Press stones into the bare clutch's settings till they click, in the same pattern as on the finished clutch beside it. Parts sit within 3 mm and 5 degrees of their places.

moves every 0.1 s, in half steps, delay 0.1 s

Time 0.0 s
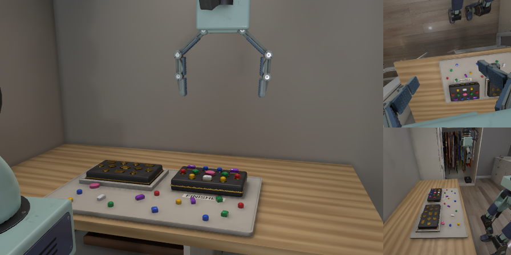C513 R518523416500600500401500512138e457426358

hold
B505501496
B518505487
B533508476
B544510468
B545510467
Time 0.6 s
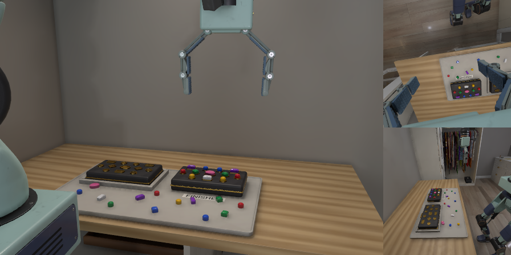C513 R521523423500600500402500518138e458425369

B537509473
B521505484
hold
hold
hold
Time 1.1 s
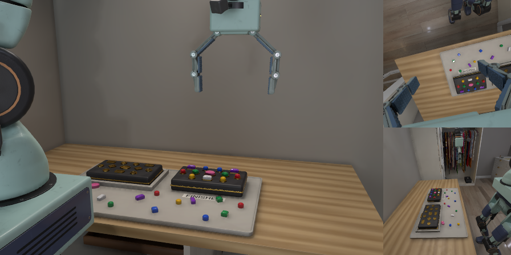C513 R525523429500600500403500523138e458426379

hold
hold
hold
R497518503500500500482
R492538508500500500464
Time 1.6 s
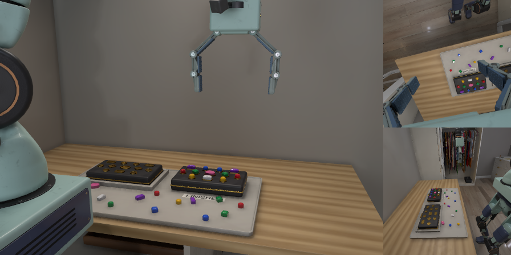C513 R525524429500600500403500523137e459426379

R487562513
R485578516500500500460
R482588519500500500469
R482592521500500500465
R480594521
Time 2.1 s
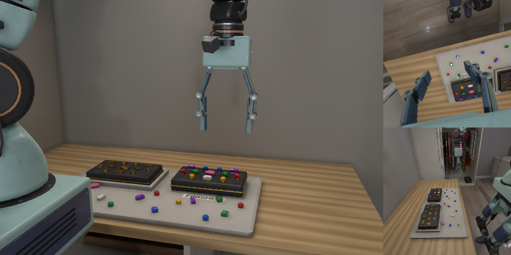C513 R520546434499600500403500523071e465429385

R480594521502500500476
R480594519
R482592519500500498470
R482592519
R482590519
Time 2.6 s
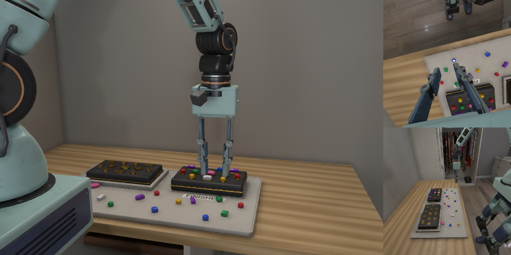C513 R515571439500600499403500523030e474436396

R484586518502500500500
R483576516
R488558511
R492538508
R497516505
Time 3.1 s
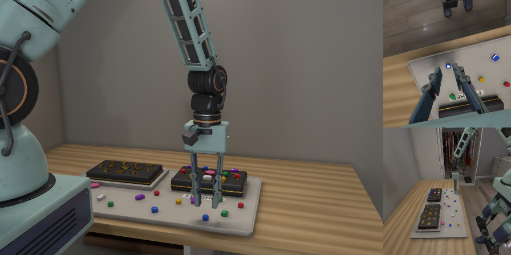C513 R511589442500600500403500523030e480445406

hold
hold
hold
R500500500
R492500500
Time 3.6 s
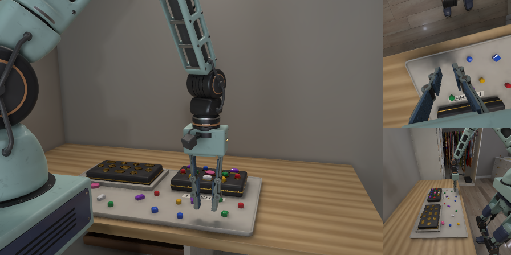C513 R511590443500600500403500523030e480445406

R476500503
R459498507
R443498511
R443500509
R459502507
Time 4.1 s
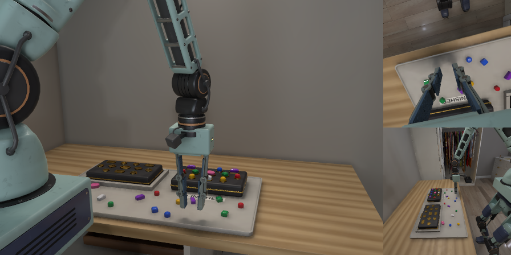C513 R500590444500600500403500523030e474443408

R476504503
R490502502
hold
R500500500
hold
R488500503500492500500
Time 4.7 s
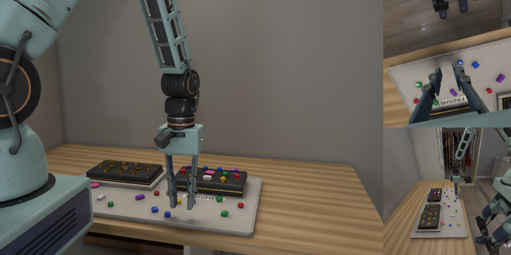C513 R497590445500600500403500523030e473443409

R469498507500478500500
R457498508500470500500
R457500508500466500500
R470500505500472500500
R488500503
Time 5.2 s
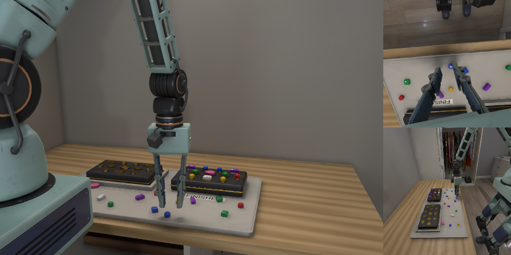C513 R488590446500600500400500501030e470441409

hold
hold
hold
R498512500
R498524500
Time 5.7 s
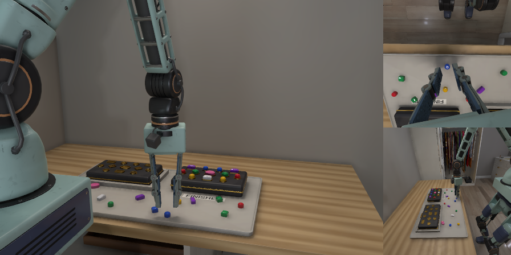C513 R487591446500600500400500498030e470442410

R500528500
R500524500
R500516500
R500510500
hold
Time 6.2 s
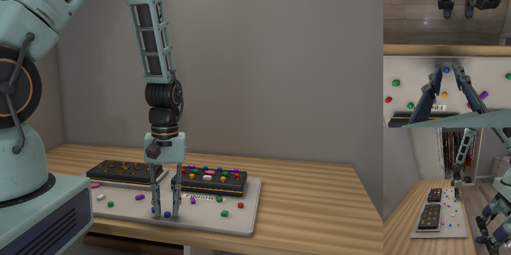C513 R487596446500600500400500498030e472446414

hold
R502500500500500500470
hold
R500500500
hold
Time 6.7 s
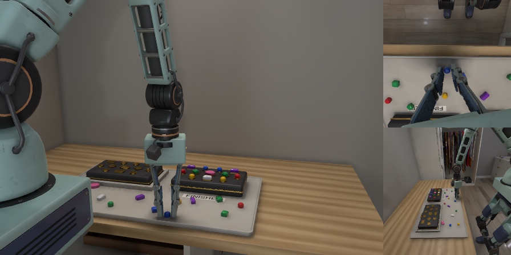C513 R487596446500600500400500498015e472446414

hold
hold
hold
hold
R499484504
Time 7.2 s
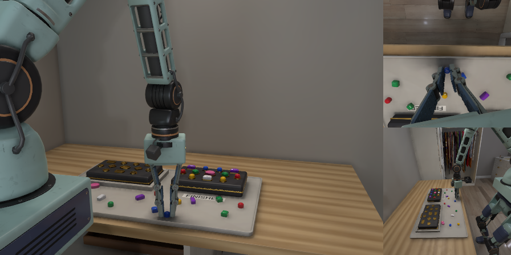C513 R487596446500600500400500498014e472446414

R495468513
R483468541
R471480570
R463486589
R462486593
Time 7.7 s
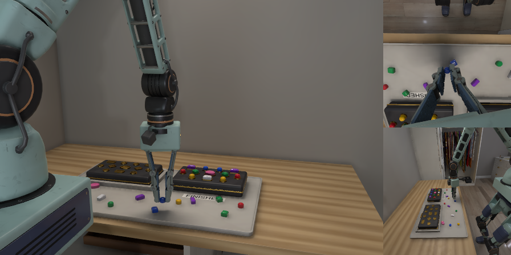C513 R482590459500600500400500498014e466445416

R462486593
R462488593
R462488593
R462488593
R462488593
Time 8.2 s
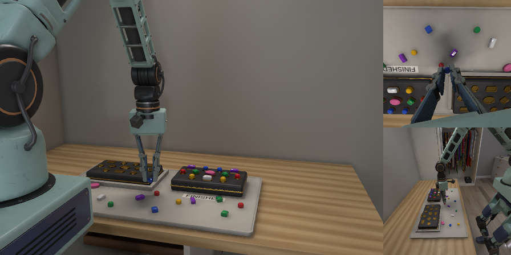C513 R471586485500600499400500498014e459451427

R461488591
R462488593
R464490592
R466492586
R469492577
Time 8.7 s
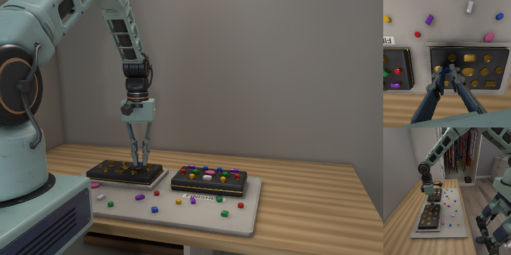C513 R460583509500600499400500498014e453463438

R477496559
R484498539
R492500518
hold
hold
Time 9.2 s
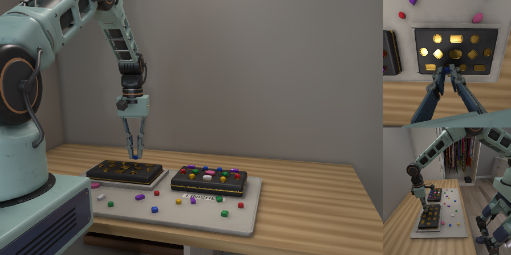C513 R456583518500600500400500498014e450469442

hold
R502510501
R502522501
R502524501
R500518500
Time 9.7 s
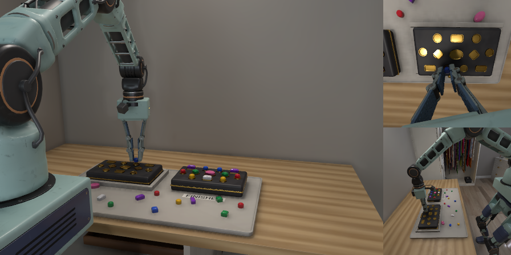C513 R457586518500600500400500498014e451471443

R500516500
R500520500
R500528498
R500538498
R500538498
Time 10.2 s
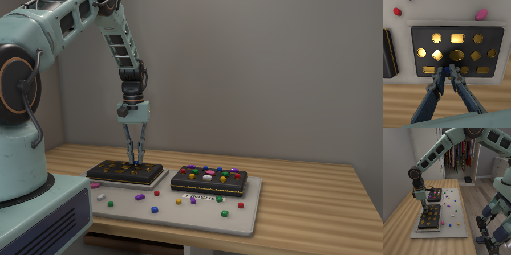C513 R457588518500600501400500498014e451472443

hold
hold
R500524500
R500512500
R500504498
R500498498
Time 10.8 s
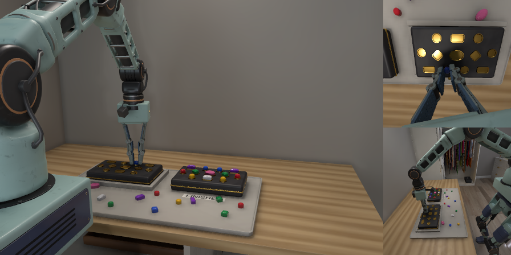C513 R457588518500600500400500498014e451471443

hold
hold
hold
R500498500500500500510
hold
hold
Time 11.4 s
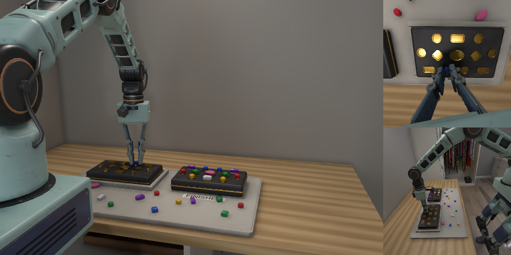C513 R457587518500600500400500498022e451471443

hold
hold
hold
R501484496
R507470486500500500506
R522474460500504500500
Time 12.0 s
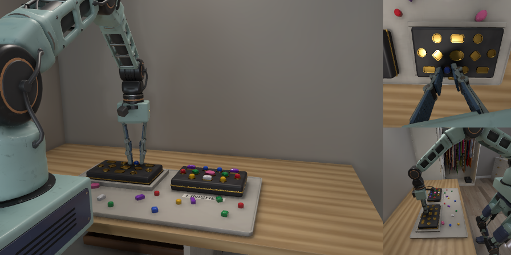C513 R457585517500600500400500498024e451468441

R535494430498506500500
R544504414498506500500
R545508410500506500500
R544510408500508500500
R543512410498508500500
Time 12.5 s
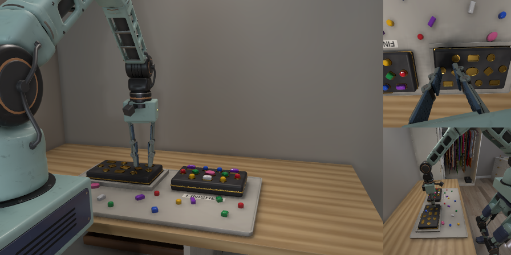C513 R467584498500600501400500503030e456455431

R541516419498508500500
R537520428498506500500
R527520449498506500500
R515520468500506500500
R505514487500504500500
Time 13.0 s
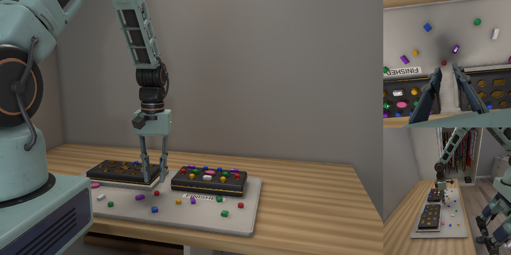C513 R477589479500600500400500510030e462451425

R501504496
hold
hold
R500512500
R500524500
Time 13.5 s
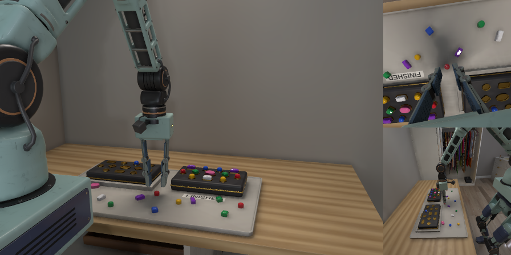C513 R477591478500600500401500511030e462451426

R500528500
R500522500
R500518500
R500510502
hold
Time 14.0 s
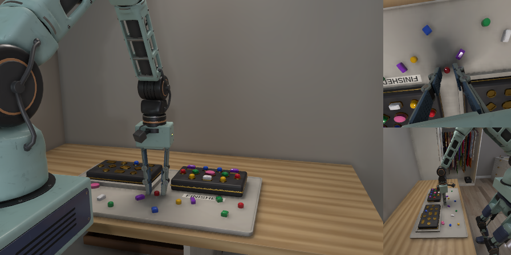C513 R477596478500600500401500511030e463455428

R500500500
R500500500500500500470
hold
hold
hold
hold
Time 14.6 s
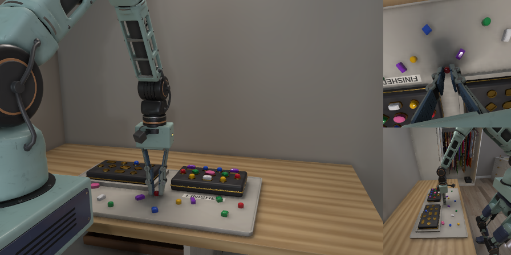C513 R477596478500600500401500511015e463455428

hold
hold
hold
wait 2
R500484500
R499466504
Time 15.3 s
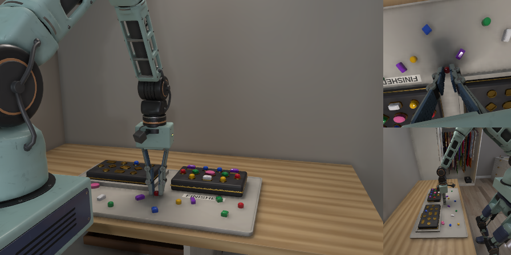C513 R477596478500600500401500511014e463454428

R493454524
R484452547
R479460569
R477472577
R476484575
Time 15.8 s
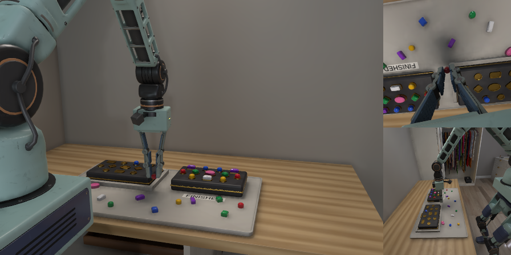C513 R474585489500600500401500511014e458454429

R477490571
R482494554
R490498535
R496500517
hold
